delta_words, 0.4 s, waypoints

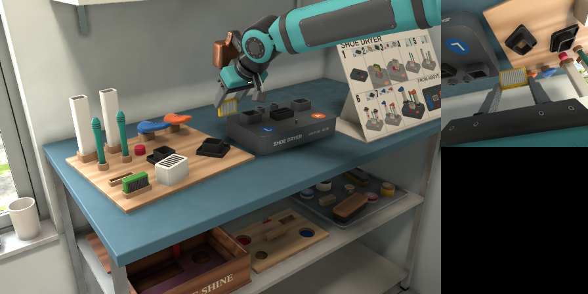R 10 319 990, -37 76 53, -82 0 -57, 55. Camera 471, -1 41 91, 100 3 0

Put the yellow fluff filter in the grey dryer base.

R right 145 up 3 away 89 cw 3 close 10
